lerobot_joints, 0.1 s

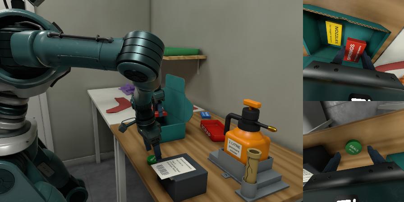R joints 89 45 -125 113 59 -55 81, 415 -201 41, 21 0 -98, -1 100 -1, 82. L joints 88 16 -112 73 84 -62 62, 565 74 91, 20 0 -98, -1 100 0, 47. Torso joints 408. Base. Camera 129 -842 442, 38 88 -28, 92 -40 0
{"right_j1.pos": 89.4, "right_j2.pos": 44.6, "right_j3.pos": -125.5, "right_j4.pos": 113.4, "right_j5.pos": 59.0, "right_j6.pos": -55.2, "right_j7.pos": 81.1, "right_grip.pos": 75, "left_j1.pos": 88.2, "left_j2.pos": 15.7, "left_j3.pos": -112.2, "left_j4.pos": 72.8, "left_j5.pos": 84.3, "left_j6.pos": -62.0, "left_j7.pos": 61.7, "left_grip.pos": 43, "t1.pos": 408.4, "forward.pos": 0.0, "left.pos": 0.0, "turn_left.pos": 0.0}

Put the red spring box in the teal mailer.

{"right_j1.pos": 83.5, "right_j2.pos": 44.3, "right_j3.pos": -122.7, "right_j4.pos": 110.2, "right_j5.pos": 55.8, "right_j6.pos": -54.8, "right_j7.pos": 80.0, "right_grip.pos": 46, "left_j1.pos": 84.2, "left_j2.pos": 14.2, "left_j3.pos": -113.5, "left_j4.pos": 69.6, "left_j5.pos": 82.1, "left_j6.pos": -58.7, "left_j7.pos": 61.8, "left_grip.pos": 40, "t1.pos": 409.0, "forward.pos": 0.0, "left.pos": -0.1, "turn_left.pos": 0.0}
